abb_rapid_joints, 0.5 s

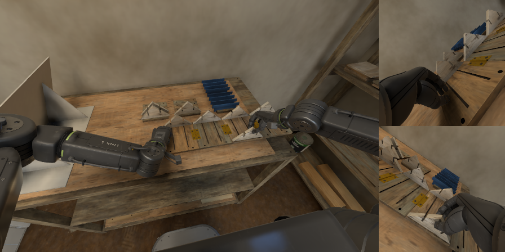R joints 112 94 -125 129 60 -46 49, 427 -330 83, 2 19 -98, 100 -1 2, 7, tips 12 30 104, 20 49 105, 5 49 105, -8 35 47, -18 35 43. L joints 86 26 -120 122 3 -76 110, 483 4 37, 41 -11 -91, -87 24 -42, 6, tips 13 -30 104, 20 -49 105, 6 -49 105, -8 -34 55, -18 -33 50. Torso joints 720. Base. Head -11 50. Camera 127 -16 526, 63 -12 -77, -19 -98 0
T_ROB_R: MoveAbsJ [112.2,94.3,-125.4,129.0,60.1,-45.6,49.4], vmax, fine, tool0;
T_ROB_R: g_MoveTo 6.5;
T_ROB_R: Set_thumb [12.3,29.6,104.3];
T_ROB_R: Set_index [20.1,48.7,105.2];
T_ROB_R: Set_middle [5.3,48.8,105.2];
T_ROB_R: Set_ring [-8.1,35.1,47.1];
T_ROB_R: Set_little [-18.4,35.2,42.6];
T_ROB_L: MoveAbsJ [85.6,25.9,-119.7,121.9,3.2,-76.1,110.1], vmax, fine, tool0;
T_ROB_L: g_MoveTo 6.4;
T_ROB_L: Set_thumb [12.8,-30.1,104.1];
T_ROB_L: Set_index [19.8,-48.9,105.4];
T_ROB_L: Set_middle [5.5,-49.3,105.1];
T_ROB_L: Set_ring [-8.4,-34.1,55.1];
T_ROB_L: Set_little [-18.0,-33.1,49.9];
Set_torso [720.5];
Set_base [0.0,0.0,0.0];
Set_head [-11.0,50.0];

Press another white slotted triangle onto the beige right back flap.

T_ROB_R: MoveAbsJ [111.4,93.6,-126.2,128.4,58.8,-44.3,50.4], vmax, fine, tool0;
T_ROB_R: g_MoveTo 0.0;
T_ROB_R: Set_thumb [20.3,74.8,70.2];
T_ROB_R: Set_index [15.1,24.4,91.1];
T_ROB_R: Set_middle [3.1,24.6,88.1];
T_ROB_R: Set_ring [-8.2,36.1,48.1];
T_ROB_R: Set_little [-18.4,35.2,43.6];
T_ROB_L: MoveAbsJ [85.3,25.7,-119.9,121.1,2.8,-75.7,110.2], vmax, fine, tool0;
T_ROB_L: g_MoveTo 18.0;
T_ROB_L: Set_thumb [11.7,-18.3,105.6];
T_ROB_L: Set_index [19.9,-49.1,105.4];
T_ROB_L: Set_middle [5.6,-49.4,105.2];
T_ROB_L: Set_little [-17.8,-32.4,49.4];
Set_base [-0.1,-0.2,0.0];
